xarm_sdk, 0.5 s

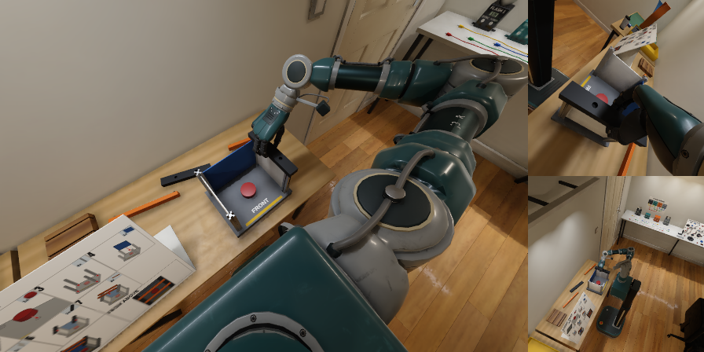R 357 -259 202, -1 -1 -100, -6 100 -1, 29, tips 15 24 124, 24 68 126, 6 68 125, -10 42 56, -22 41 51. Base. Head -37 62. Camera 102 -44 660, 37 -28 -89, -60 -80 0
arm.set_servo_cartesian([357.2, -258.9, 202.4, -179.5, -0.3, -176.8])
arm.set_gripper_position(255)
arm.move_thumb(14.9, 23.8, 124.3)
arm.move_index(23.6, 67.7, 125.5)
arm.move_middle(6.2, 67.5, 125.0)
arm.move_ring(-10.1, 42.2, 56.2)
arm.move_little(-21.8, 41.2, 50.8)
base.move(0.0, 0.0, 0.0)
head.move(-37.2, 62.4)

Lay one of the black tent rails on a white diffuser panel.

arm.set_servo_cartesian([357.0, -259.3, 203.4, -179.4, -0.5, -176.7])
arm.set_gripper_position(312)
arm.move_thumb(14.8, 20.1, 124.3)
arm.move_index(23.8, 71.5, 125.5)
arm.move_middle(6.3, 71.2, 124.8)
arm.move_ring(-10.5, 41.7, 56.9)
arm.move_little(-21.4, 41.3, 50.7)
